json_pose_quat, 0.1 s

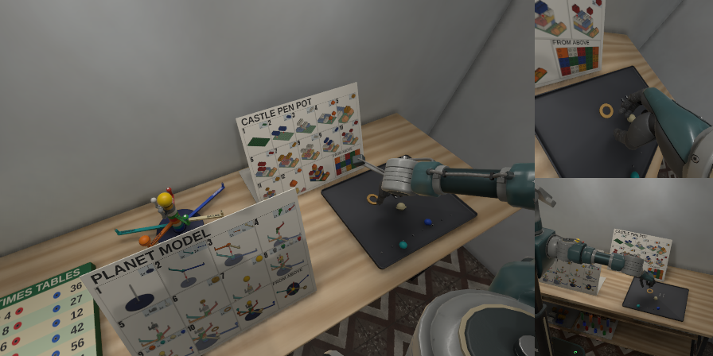R 393 -532 83, -1 0 -100, 47 -88 -1, 29, tips 15 25 124, 24 69 125, 7 69 125, -10 40 66, -22 39 59. Base. Head -24 50. Camera 122 -38 706, 59 -26 -77, -41 -91 0
{"arm": {"position": [0.393, -0.532, 0.083], "rotation": [0.003, -0.971, -0.241, 0.003], "gripper": 0.029, "thumb": [0.015, 0.025, 0.124], "index": [0.024, 0.069, 0.125], "middle": [0.007, 0.069, 0.125], "ring": [-0.010, 0.040, 0.066], "little": [-0.022, 0.039, 0.059]}, "base": [0.000, 0.000, 0.000], "head": [-0.419, 0.872]}

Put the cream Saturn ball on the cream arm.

{"arm": {"position": [0.390, -0.538, 0.084], "rotation": [0.001, -0.988, -0.152, 0.007], "gripper": 0.030, "index": [0.024, 0.070, 0.125], "middle": [0.007, 0.070, 0.125], "ring": [-0.010, 0.041, 0.066], "little": [-0.021, 0.040, 0.059]}}
